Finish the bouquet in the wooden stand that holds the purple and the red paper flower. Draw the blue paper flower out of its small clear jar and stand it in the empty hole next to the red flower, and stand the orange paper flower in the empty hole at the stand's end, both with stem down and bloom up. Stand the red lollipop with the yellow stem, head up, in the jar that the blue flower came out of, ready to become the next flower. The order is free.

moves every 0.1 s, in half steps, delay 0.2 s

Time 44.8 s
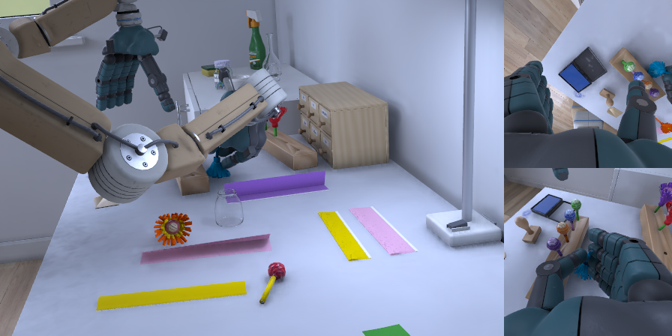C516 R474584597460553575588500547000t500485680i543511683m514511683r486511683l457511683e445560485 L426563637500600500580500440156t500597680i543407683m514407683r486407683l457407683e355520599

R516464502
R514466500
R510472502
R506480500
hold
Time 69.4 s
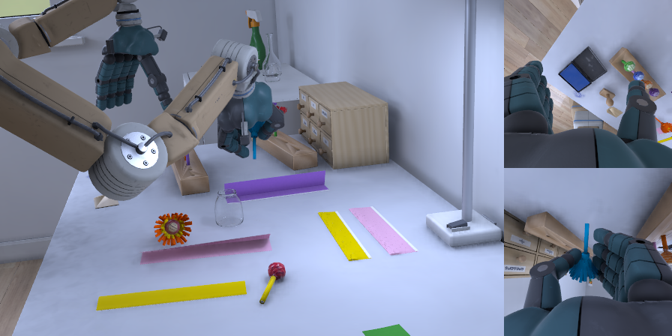C516 R494579602508568573400503508020t500475680i543521683m514521683r486521683l457521683e445561487 L426562637500600500580500440156t500597680i543407683m514407683r486407683l457407683e355520599

R497494500513504502500
R497494500508502500500t500501500
hold
hold
hold
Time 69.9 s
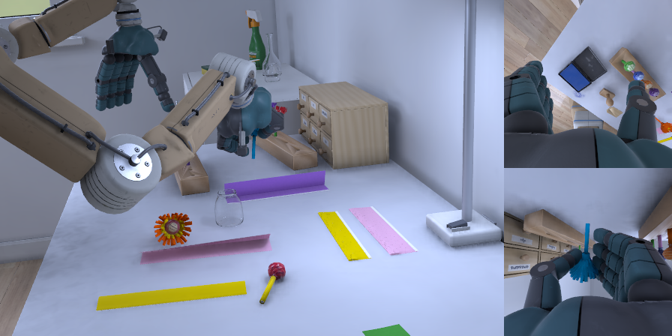C516 R494579602510559580401500512019t500476680i543520683m514520683r486520683l457520683e443563482 L426562637500600500580500440156t500597680i543407683m514407683r486407683l457407683e355520599

R507490513503504500500
R518482527504506501500
R528476540506508500500
R533476546506510500500t500501500r500500501l500501500
R535480550506510500500
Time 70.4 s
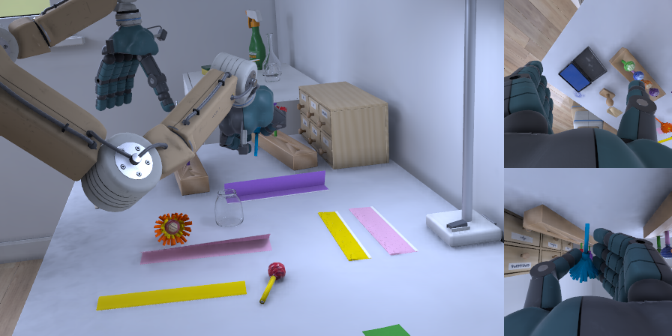C516 R496577605512557581401500514019t500475680i543520683m514520683r486520683l457520683e443563485 L426562637500600500580500440156t500597680i543407683m514407683r486407683l457407683e355520599

R536486552507510499500
R536492549507510499500
R535496550507510499500
R532498547507510499500t500501500
R526498539506510500500
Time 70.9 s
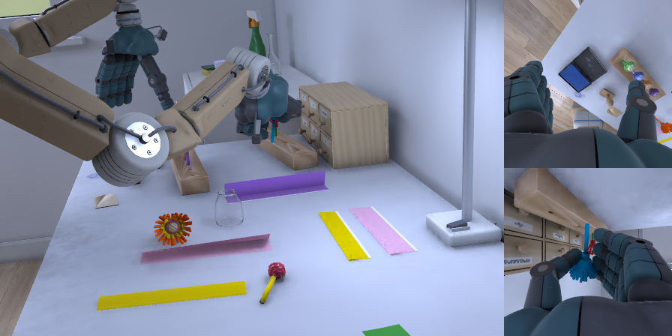C516 R506574618517553583402498522020t500475680i543521684m514521684r486521684l457521684e444557499 L426562637500600500580500440156t500597680i543407683m514407683r486407683l457407683e355520599

R519496526504508499500t500501500
R510496516t500500499
Rt500500499
R497494500500502500500
Rt500502500r500499500
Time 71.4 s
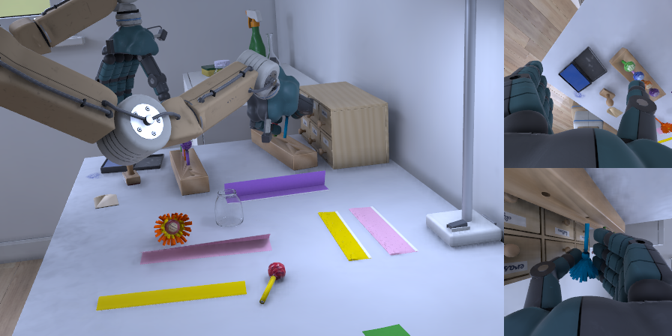C516 R514574628523549584404497529020t500475680i543521684m514521684r486521684l457521684e444552509 L426562637500600500580500440156t500597680i543407683m514407683r486407683l457407683e355520599

Rt500503500l500499500
hold
hold
hold
hold
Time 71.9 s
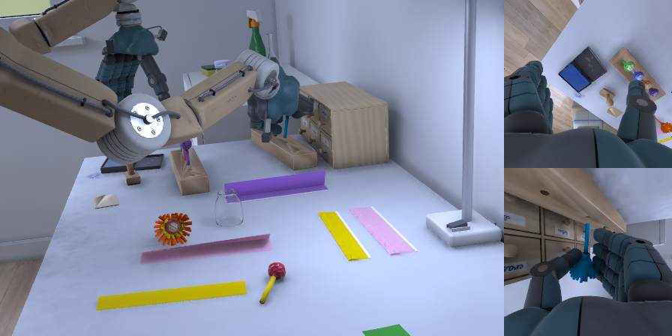C516 R514574629524549584405496530019t500476680i543520684m514520684r486520684l457520684e444552510 L426563637500600500580500440156t500597680i543407683m514407683r486407683l457407683e355520599

Rt500501500
R494494497
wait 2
Rt500501500
Rt500500499
R496494499503500500500t500500499
R499496499507500499500t500500499
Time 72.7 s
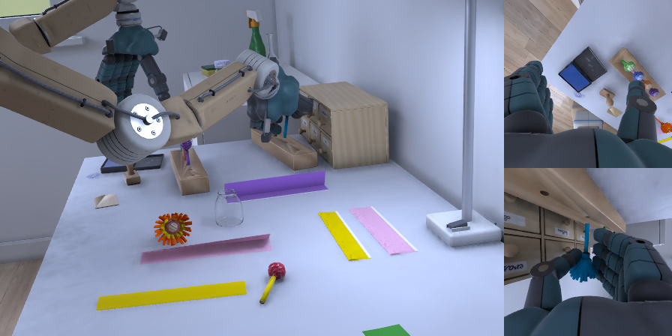C516 R514574629524549584405496530019t500476680i543520684m514520684r486520684l457520684e444552509 L426562637500600500580500440156t500597680i543407683m514407683r486407683l457407683e355520599

R499498499509500497500t500501500
R497498500507500499500t500503500
R496496501508500500500i500499500m500499500
R497498500510500499500
R497498500510500499500
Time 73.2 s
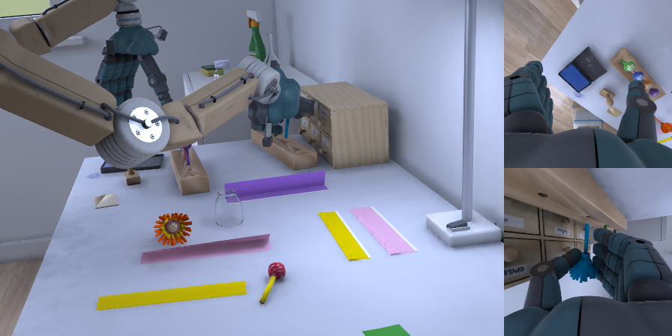C516 R515575629524544586405495529019t500475680i543520683m514520683r486520683l457520683e443554508 L426562637500600500580500440156t500597680i543407683m514407683r486407683l457407683e355520599

R497498500509500497500t500501500
R497498500509500497500
R497498500510500499500
R497498500510500499500
hold
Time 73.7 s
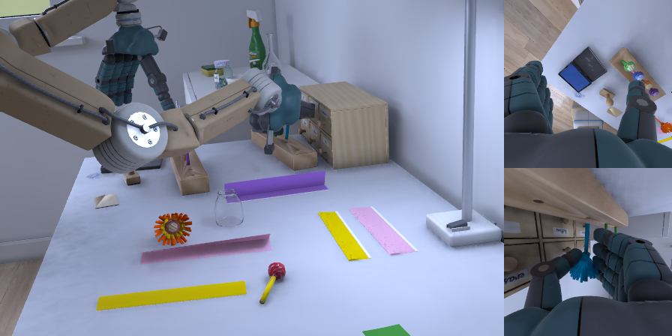C516 R515575630525536590404494529019t500476680i543520684m514520684r486520684l457520684e442555507 L426562637500600500580500440156t500597680i543407683m514407683r486407683l457407683e355520599

R496496499503502500500t500500499
hold
hold
Rt500501500
hold
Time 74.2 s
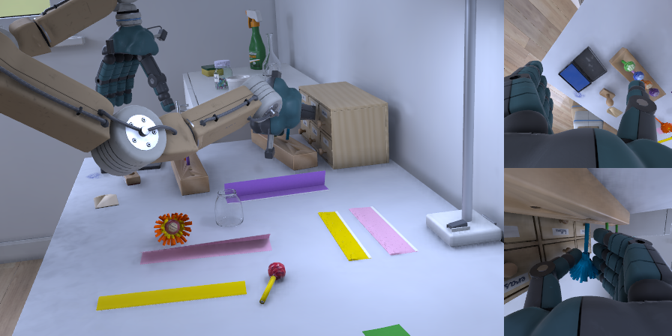C516 R515576630526532591405493529019t500475680i543520684m514520684r486520684l457520684e442556507 L426562637500600500580500440156t500597680i543407683m514407683r486407683l457407683e355520599

hold
R494496497
R493498498
R492500497
R493500496
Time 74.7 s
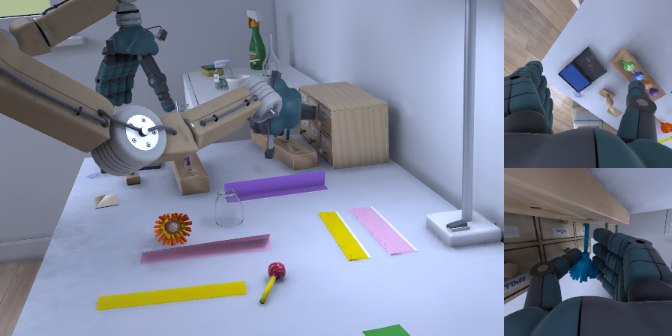C516 R515576630526532591405493529019t500475680i543520684m514520684r486520684l457520684e442556507 L426562637500600500580500440156t500597680i543407683m514407683r486407683l457407683e355520599

R494500497t500501500
R494500497
R492498497501498499500
R493498496503500497500
R494498494506500497500
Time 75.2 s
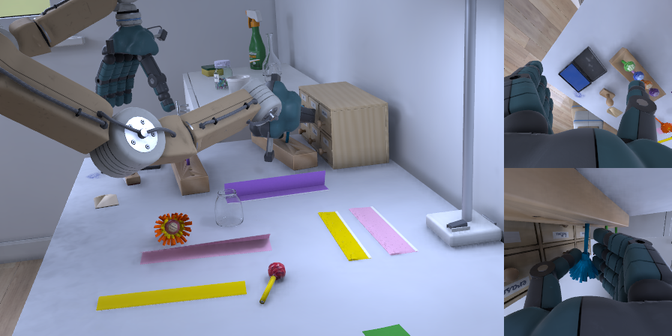C516 R515578630525532591405493529020t500475680i543520684m514520684r486520684l457520684e441557507 L426562637500600500580500440156t500597680i543407683m514407683r486407683l457407683e355520599

R492498494506500497500
R492498494507500496500
R492496494507500496500
hold
hold
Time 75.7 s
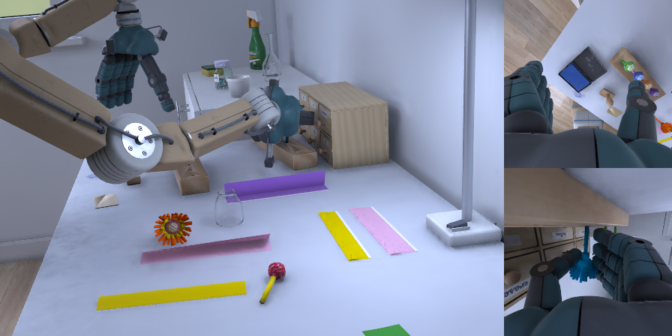C516 R514579629526526593404494528020t500475680i543520684m514520684r486520684l457520684e440559505 L426562637500600500580500440156t500597680i543407683m514407683r486407683l457407683e355520599

hold
hold
R492494497497500500500
R490494496494500500500
R492492494493500501500
R492492494492498500500
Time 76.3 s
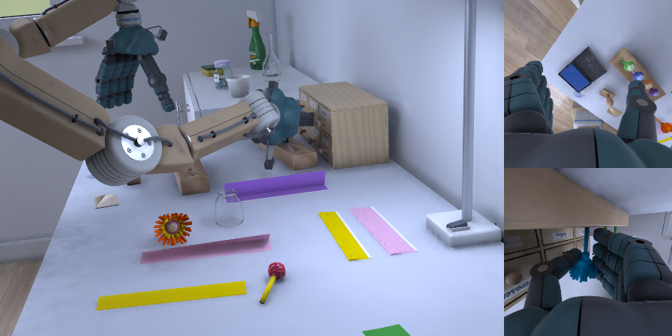C516 R514579628526526593404494528020t500475680i543520684m514520684r486520684l457520684e440560504 L426562637500600500580500440156t500597680i543407683m514407683r486407683l457407683e355520599

R492494494492498500500
R493494496493498501500
R493494496493498501500
R493494496493498501500t500501500
R493494496492500500500
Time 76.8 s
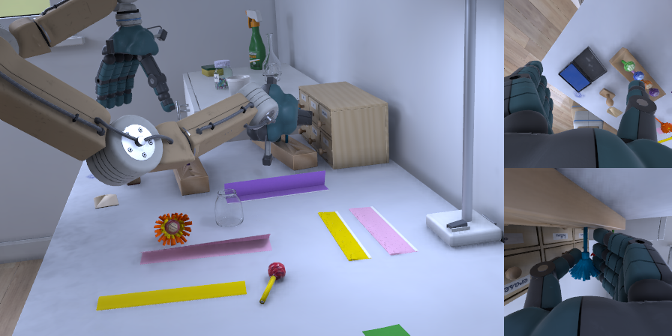C516 R513579627525533591404496528020t500475680i543520684m514520684r486520684l457520684e441559504 L426562637500600500580500440156t500597680i543407683m514407683r486407683l457407683e355520599

R493494496490500501500
R494494497491498503500
R494494497493498501500
R494494494492500500500
R493494496492500500500
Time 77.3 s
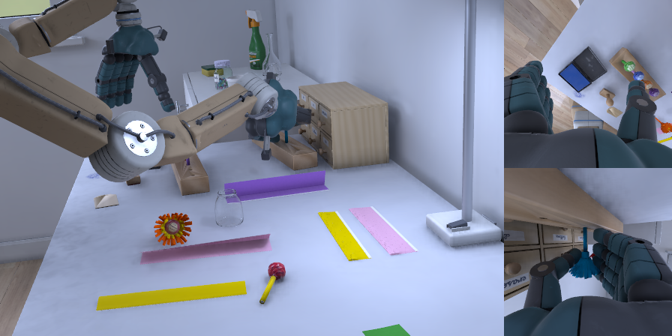C516 R512579627524539589404497527020t500474680i543520684m514520684r486520684l457520684e442558505 L426562637500600500580500440156t500597680i543407683m514407683r486407683l457407683e355520599

R494494497493498501500
R496494499493498501500
R497494497492500500500
R494496497490500501500
R494496497
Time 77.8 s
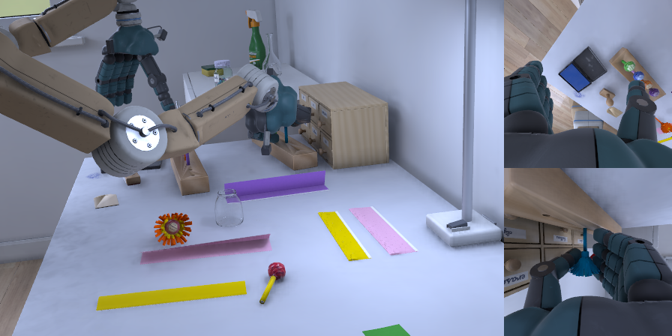C516 R512579627522546586403498526020t500474681i543520684m514520684r486520684l457520684e443556506 L426562637500600500580500440156t500597680i543407683m514407683r486407683l457407683e355520599

R497496497496500501500
R497494497496500501500
hold
hold
hold
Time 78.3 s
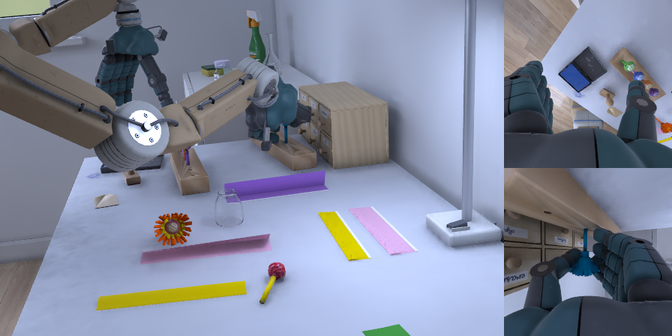C516 R512579626521551584403498526020t500474681i543520684m514520684r486520684l457520684e443555507 L426562637500600500580500440156t500597680i543407683m514407683r486407683l457407683e355520599

hold
hold
hold
hold
hold
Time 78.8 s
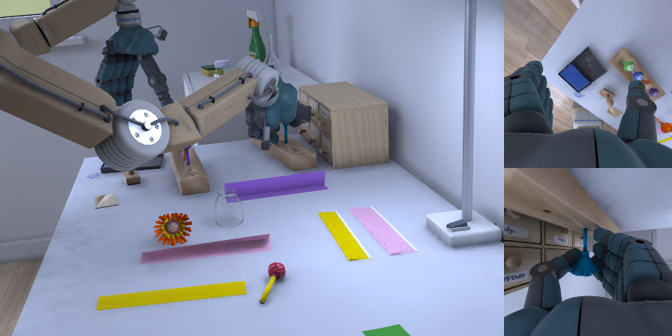C516 R512579626521551583403498526020t500474681i543520684m514520684r486520684l457520684e443554507 L426562637500600500580500440156t500597680i543407683m514407683r486407683l457407683e355520599

hold
Rt500501500
Rt500501500i500499500m500499500
Rt500499500i500501500m500501500r500501500l500501500
Rt500498500i500502500m500502500r500502500l500502500
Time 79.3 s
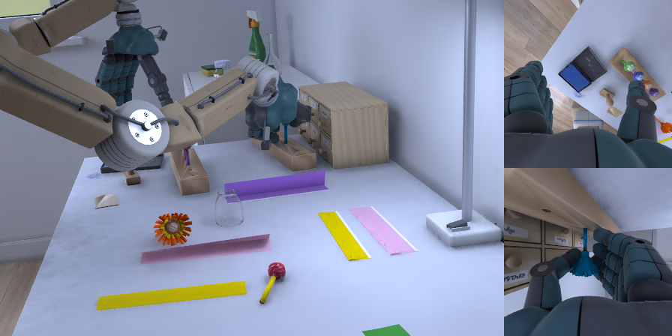C516 R512579626521551583403498526020t500474681i543520684m514520684r486520684l457520684e443554507 L426562637500600500580500440156t500597680i543407683m514407683r486407683l457407683e355520599

Rt500497500i500503500m500503500r500503500l500503500
Rt500497500i500503500m500503500r500503500l500503500
Rt500492500i500509500m500509500r500510500l500510500
Rr500510500l500511500
Rr500507500l500507500
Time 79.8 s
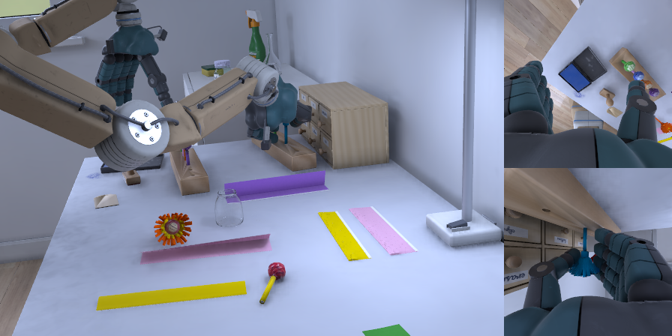C516 R512579626521551583403498526026t500471681i543523684m514523684r486523684l457523684e443554507 L426562637500600500580500440156t500597680i543407683m514407683r486407683l457407683e355520599

hold
hold
hold
R494496497
hold
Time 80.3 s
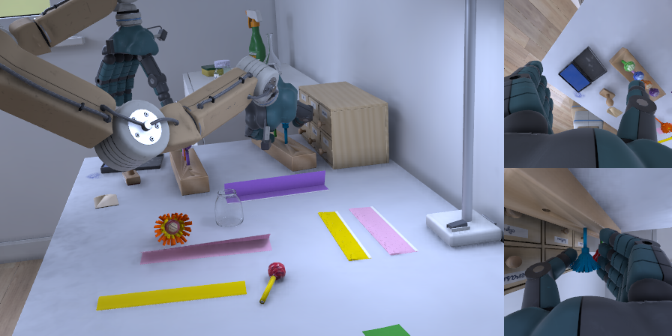C516 R512579626521551583403498526041t500465681i543531684m514531684r486531684l457531684e443554507 L426562637500600500580500440156t500597680i543407683m514407683r486407683l457407683e355520599

R494496494
R494494494
R494494494
R494494494
R494496494
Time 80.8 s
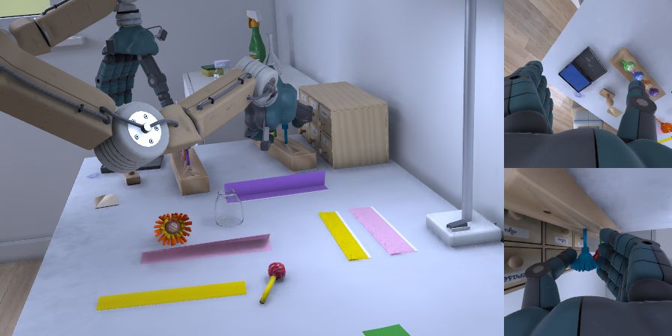C516 R511579625521551583403498526041t500464681i543531684m514531684r486531684l457531684e443555506 L426562637500600500580500440156t500597680i543407683m514407683r486407683l457407683e355520599

R494496494
hold
hold
hold
Rt500496500i500504500m500504500r500504500l500504500
Rt500490500i500510500m500510500r500510500l500510500
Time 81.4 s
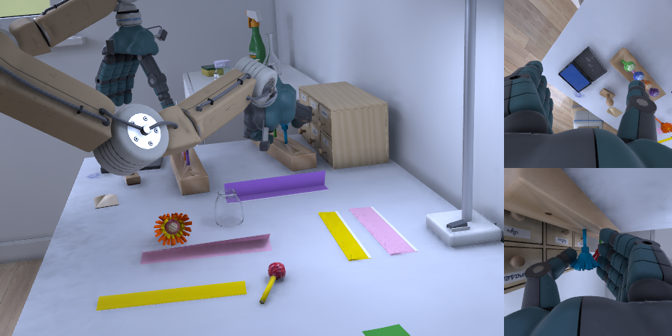C516 R511579624521551583403498526041t500464681i543531684m514531684r486531684l457531684e443556505 L426562637500600500580500440156t500597680i543407683m514407683r486407683l457407683e355520599

Rt500487500i500513500m500513500r500513500l500513500
Rt500489499
hold
Rt500497500
Rt500499500
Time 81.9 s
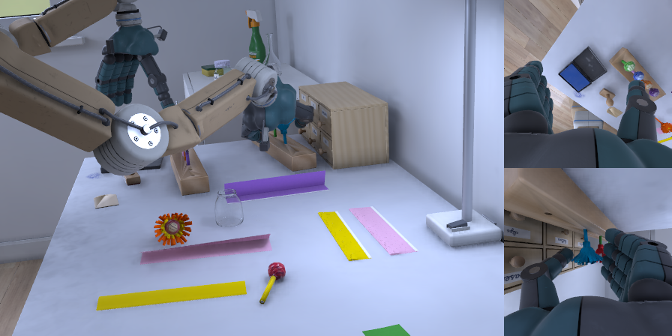C516 R511579624521551583403498526062t500455681i543543684m514543684r486543684l457543684e443556505 L426562637500600500580500440156t500597680i543407683m514407683r486407683l457407683e355520599

hold
hold
R499494499
hold
hold
R497496497
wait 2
R499494499
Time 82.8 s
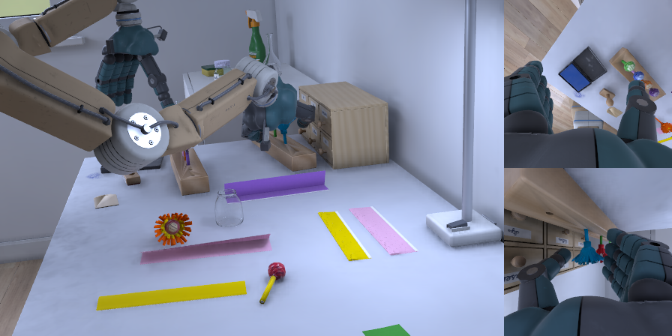C516 R512579624521551583403498526067t500452681i543545684m514545684r486545684l457545684e443555505 L426562637500600500580500440156t500597680i543407683m514407683r486407683l457407683e355520599

hold
hold
R493490493
R492482480
R489474469
R488470464
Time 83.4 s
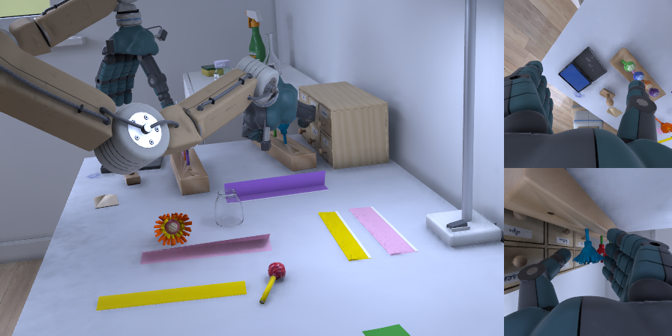C516 R512578624521551583403498526067t500452681i543545684m514545684r486545684l457545684e444556505 L426563637500600500580500440156t500597680i543407683m514407683r486407683l457407683e355520599

R488474470
R490480479
R493486487
hold
hold
